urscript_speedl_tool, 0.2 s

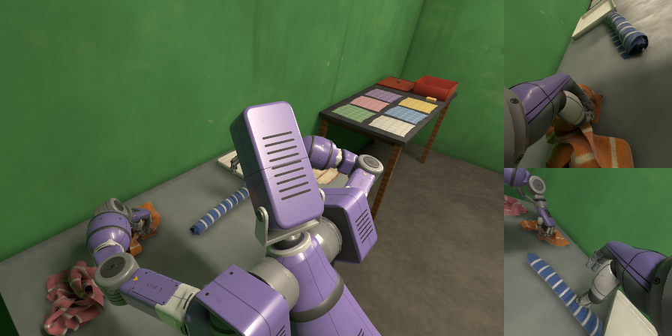R -4 670 946, -25 96 7, -92 -26 28, 63, tips 15 8 125, 21 86 126, 4 86 125, -12 86 122. L -366 846 799, 1 100 3, -33 3 -94, 2, tips 15 -38 124, 21 -55 125, 4 -56 125, -12 -52 122. Base. Camera 1702, 3 56 83, 100 -5 0

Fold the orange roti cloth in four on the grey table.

speedl(in_tool([0.000, 0.000, 0.000, 0.00, 0.00, 0.00]), a=5) # right
rq_move(87) # right
set_thumb([0.000, 0.000, 0.000]) # right
set_index([0.000, 0.000, 0.000]) # right
set_middle([0.000, 0.000, 0.000]) # right
set_ring([0.000, 0.000, 0.000]) # right
speedl(in_tool([0.001, -0.007, 0.000, -0.05, -0.01, 0.02]), a=5) # left
rq_move(222) # left
set_thumb([0.000, 0.023, 0.005]) # left
set_index([0.000, -0.030, 0.003]) # left
set_middle([0.000, -0.023, 0.007]) # left
set_ring([0.000, -0.044, 0.000]) # left
set_base([0.000, 0.000, 0.00])
